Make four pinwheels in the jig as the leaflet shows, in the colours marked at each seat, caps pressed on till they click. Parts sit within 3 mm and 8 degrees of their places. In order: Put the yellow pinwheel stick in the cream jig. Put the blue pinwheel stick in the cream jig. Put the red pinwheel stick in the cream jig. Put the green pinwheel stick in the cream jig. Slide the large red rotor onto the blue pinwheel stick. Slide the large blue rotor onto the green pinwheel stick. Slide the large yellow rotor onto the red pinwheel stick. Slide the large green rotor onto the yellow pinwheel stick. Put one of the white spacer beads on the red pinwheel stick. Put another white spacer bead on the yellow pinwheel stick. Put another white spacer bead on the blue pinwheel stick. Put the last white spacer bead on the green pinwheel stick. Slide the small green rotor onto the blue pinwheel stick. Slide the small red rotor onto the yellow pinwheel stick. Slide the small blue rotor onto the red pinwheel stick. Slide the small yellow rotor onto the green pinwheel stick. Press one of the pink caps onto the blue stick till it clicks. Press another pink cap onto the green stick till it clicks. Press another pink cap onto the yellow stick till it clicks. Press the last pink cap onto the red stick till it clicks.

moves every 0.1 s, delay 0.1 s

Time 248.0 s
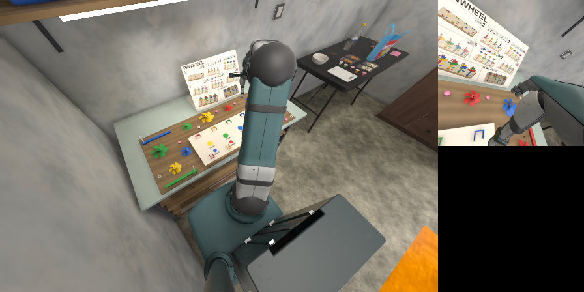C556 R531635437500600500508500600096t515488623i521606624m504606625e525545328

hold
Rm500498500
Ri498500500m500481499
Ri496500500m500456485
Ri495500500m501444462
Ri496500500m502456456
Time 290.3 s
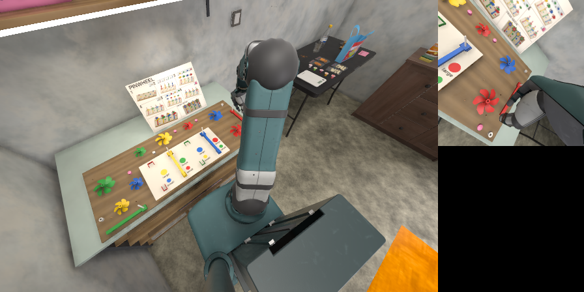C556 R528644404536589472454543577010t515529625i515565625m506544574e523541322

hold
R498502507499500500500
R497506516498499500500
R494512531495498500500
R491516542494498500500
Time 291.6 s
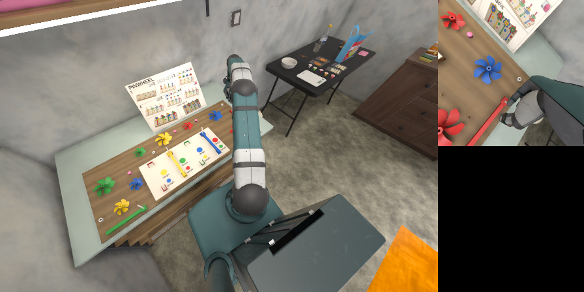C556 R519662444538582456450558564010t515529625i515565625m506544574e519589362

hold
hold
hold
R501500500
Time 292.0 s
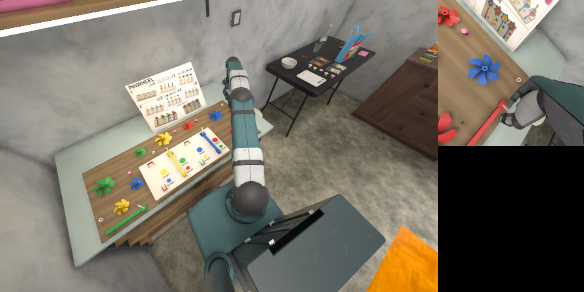C556 R519666446538581456449558563010t515529625i515565625m506544574e519596365

hold
hold
hold
R501501501
R502503503
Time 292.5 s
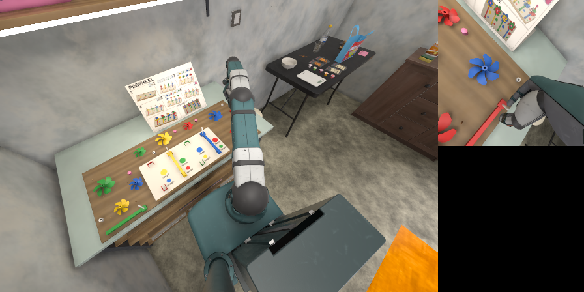C556 R519666446538581456449558564010t515529625i515565625m506544574e519596365

R503507503
R503510503500501500500
R503513502
R501514501
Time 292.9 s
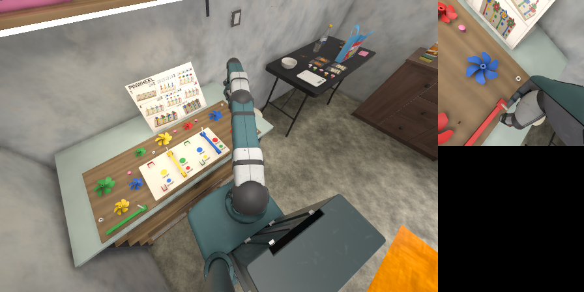C556 R520668447538581456450558564010t515529625i515565625m506544574e519600365

R500512500
R500507500
R500503500
hold
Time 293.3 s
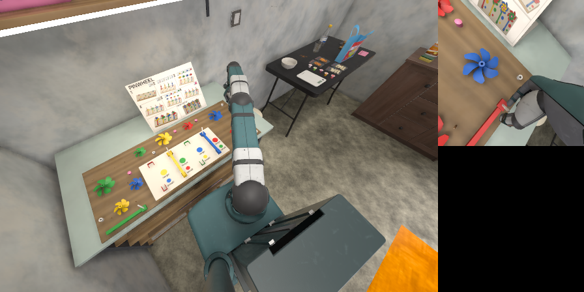C556 R521673447538581456450558564010t515529625i515565625m506544574e520603366

hold
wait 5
Rt500506499i500496500
hold
Rt500506500i500495500
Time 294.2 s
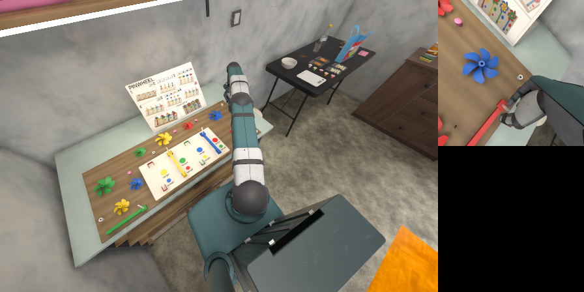C556 R520673447538581456450558564009t515530625i515564625m506544574e520603366

Rt500504500i501495500
Rt500503500i501495500
Rt500502499i500498499
Rm500500498
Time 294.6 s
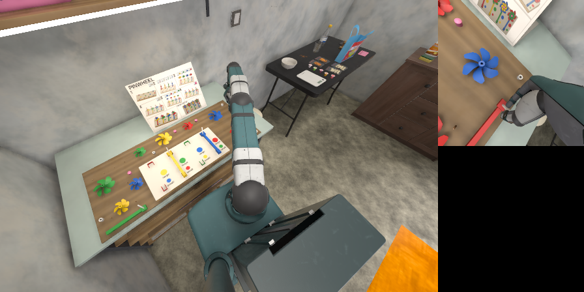C556 R520673447538581456450558564002t515535625i516559626m506544574e520603366

R500499500501500500500m500500497
R500496500t500503500i500498500
R500492500502500500500m500500498
R500490500503500500500t500502501i500498501m500500502
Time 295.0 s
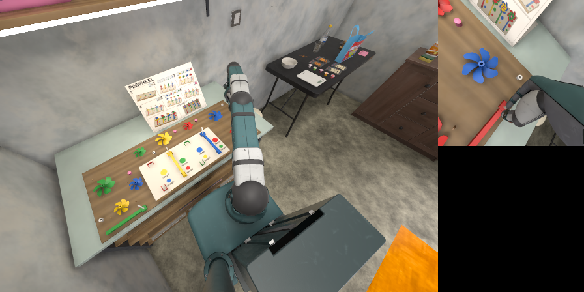C556 R520673447538582457450557565000t515537624i516558625m506544572e520601366

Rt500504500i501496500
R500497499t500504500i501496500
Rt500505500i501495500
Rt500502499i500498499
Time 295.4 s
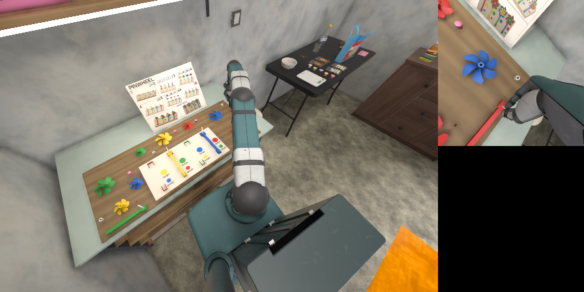C556 R520670447538583459450556566000t516540624i517554625m506544574e520596365

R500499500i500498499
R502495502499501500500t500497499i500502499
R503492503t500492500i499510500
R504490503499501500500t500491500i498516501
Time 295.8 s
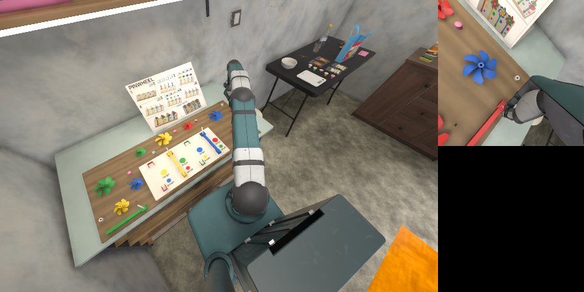C556 R521669448538583458450556566000t515539624i517551625m506544574e520596365

R503491503499501500500t500492500
R502495501i499506499
hold
hold
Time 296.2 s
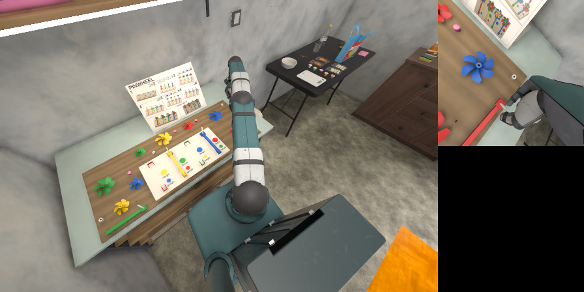C556 R522666449537582457451557566009t515530624i515565626m506544574e520601365

R500500500
hold
hold
hold
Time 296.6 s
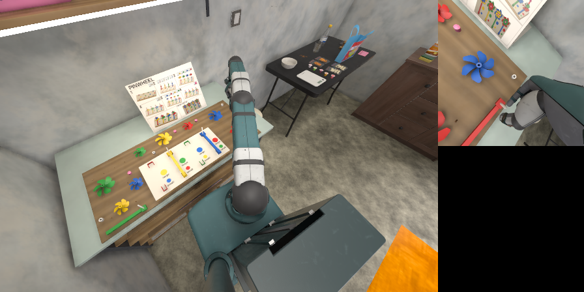C556 R522666448537582457451557566009t515530624i515564625m506544574e520600366

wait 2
R500503500500501500500
R501506501
R501512501500501500500
R501516501
R500515500
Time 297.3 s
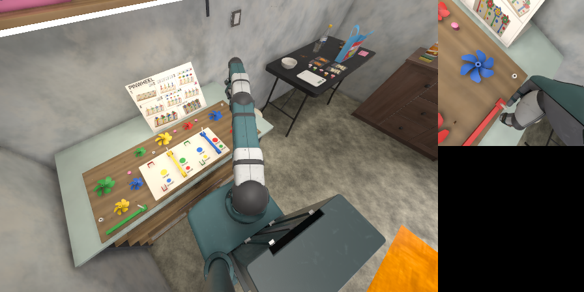C556 R522668449536582456452557566009t515530624i515564625m506544574e521602366

R500511500
R500505500
hold
hold
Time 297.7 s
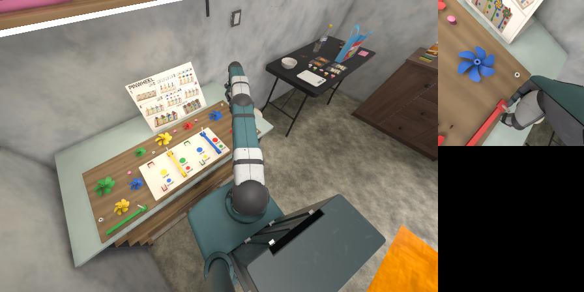C556 R522673449536582456452557567009t515530624i515564625m506544574e521604366

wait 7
Rt500504500i501496500
hold
Rt500504500i500496500
Rt500504500i500496500
Ri500496500
